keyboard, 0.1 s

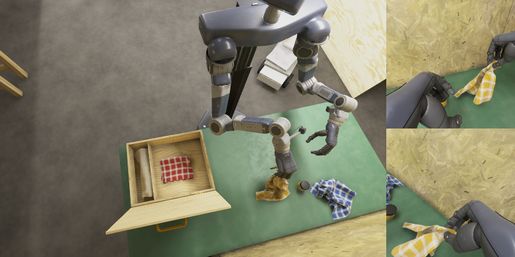R 408 949 189, 7 98 -18, 31 -20 -93, 0, tips 15 41 123, 20 57 126, 4 56 125, -13 50 122, -28 52 109. L 569 960 310, -57 80 -19, -19 9 98, 43, tips 15 -18 124, 21 -75 126, 4 -76 125, -13 -76 122, -28 -78 109. Base. Camera 2060, 0 92 39, 100 0 0

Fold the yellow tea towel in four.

R> a3 r14 w5 k1 x1 L> a2 f2 w4 j2
